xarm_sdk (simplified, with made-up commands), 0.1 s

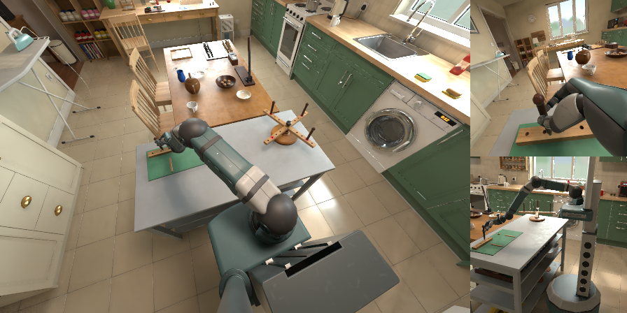R 738 353 140, 30 74 -61, 93 -37 0, 4, tips 15 33 124, 16 59 125, 7 45 64. Base. Head -22 57. Camera 5 147 907, 50 -21 -84, -38 -93 0
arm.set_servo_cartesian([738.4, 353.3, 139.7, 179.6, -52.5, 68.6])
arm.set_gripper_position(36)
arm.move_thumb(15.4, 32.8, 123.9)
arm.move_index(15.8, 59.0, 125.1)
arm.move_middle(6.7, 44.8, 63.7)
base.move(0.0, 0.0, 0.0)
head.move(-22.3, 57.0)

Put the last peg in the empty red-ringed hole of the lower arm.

arm.set_servo_cartesian([721.3, 302.1, 150.6, 180.4, -52.5, 65.0])
arm.set_gripper_position(0)
arm.move_thumb(16.3, 39.7, 121.8)
arm.move_index(16.9, 51.7, 123.3)
arm.move_middle(6.7, 44.8, 63.5)
base.move(-0.1, 0.0, 0.0)
head.move(-22.2, 57.0)
